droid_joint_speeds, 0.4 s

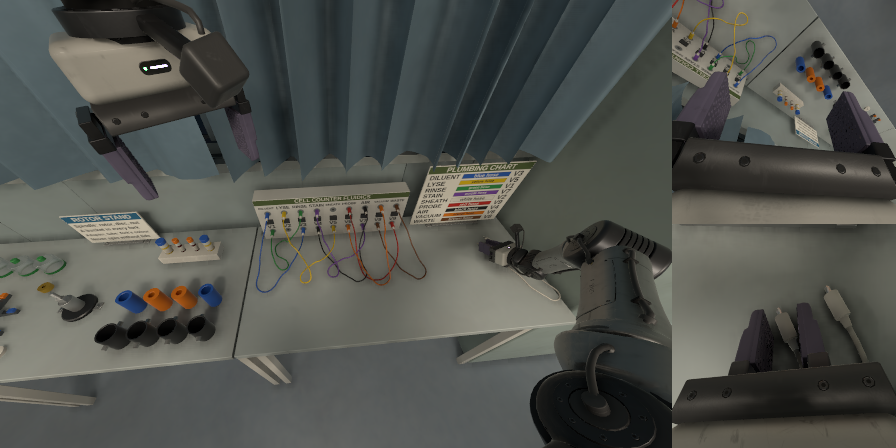R joints 41 84 -127 56 -89 -50 35, 241 -838 22, 83 -27 -49, -31 -95 0, 26. L joints 137 -1 -106 64 139 -98 62, 471 -76 597, 0 0 -100, 0 100 0, 94. Torso joints 377. Base. Camera 220 -51 726, 51 -44 -74, -65 -76 0

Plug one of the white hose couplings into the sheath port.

[0.00, 0.00, 0.00, 0.00, 0.00, 0.00, 0.00, 1.00, 0.00, 0.00, 0.00, 0.00, 0.00, 0.00, 0.00, 0.00, 0.000, 0.000, 0.000, 0.000]
